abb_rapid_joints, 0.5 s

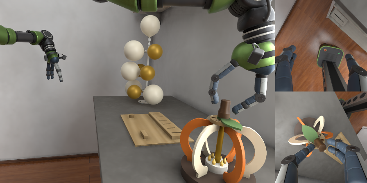R joints 47 37 53 -6 -71 -162, 481 -647 1000, -15 32 -93, -41 84 36, 34, tips 0 -26 146, 12 25 146, -12 24 146. L joints 30 -18 110 41 -102 71, 345 281 946, 11 -1 -99, 14 -99 2, 126, tips 0 75 145, 12 -74 147, -12 -74 147. Torso joints 814. Camera 44 -842 1098, 62 76 -19, 78 -63 5
T_ROB_R: MoveAbsJ [47.2,36.6,52.6,-5.6,-70.9,-162.0], vmax, fine, tool0;
T_ROB_R: g_MoveTo 33.5;
T_ROB_R: Set_thumb [0.0,-26.1,145.5];
T_ROB_R: Set_index [11.5,24.6,146.5];
T_ROB_R: Set_middle [-11.5,24.5,146.4];
T_ROB_L: MoveAbsJ [30.0,-17.7,110.4,41.1,-102.1,71.4], vmax, fine, tool0;
T_ROB_L: g_MoveTo 126.1;
T_ROB_L: Set_thumb [0.0,75.2,145.4];
T_ROB_L: Set_index [11.5,-74.1,146.5];
T_ROB_L: Set_middle [-11.5,-74.1,146.5];
Set_torso [814.2];

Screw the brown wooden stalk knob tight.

T_ROB_R: MoveAbsJ [47.3,36.6,52.6,-5.6,-71.0,-161.9], vmax, fine, tool0;
T_ROB_R: g_MoveTo 16.9;
T_ROB_R: Set_thumb [0.0,-16.9,145.5];
T_ROB_R: Set_index [11.5,15.7,146.5];
T_ROB_R: Set_middle [-11.5,15.6,146.4];
